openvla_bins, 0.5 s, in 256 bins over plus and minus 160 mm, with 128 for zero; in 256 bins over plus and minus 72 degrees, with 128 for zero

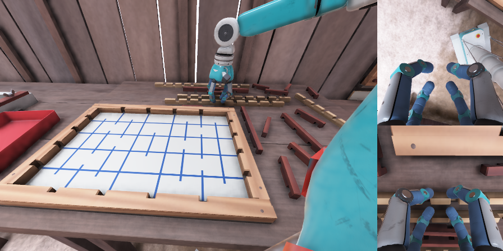R 114 -107 539, 0 78 62, -67 -46 59, 31, tips 0 -22 123, 22 0 123, 0 22 123, -22 0 123. L -435 79 -21, 1 79 61, 39 -56 73, 31, tips 0 22 123, 22 0 123, 0 -22 123, -22 0 123. Base. Head -43 38. Camera 276, 0 -79 -61

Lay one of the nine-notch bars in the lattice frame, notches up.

128 131 131 128 128 128 25 128 134 128 121 128 127 128 121 127 135 128 127 128 128 128 128 128 128 63 128 128 128 128 128 128 128 128 128 128 128 128 128 128 128 128 128
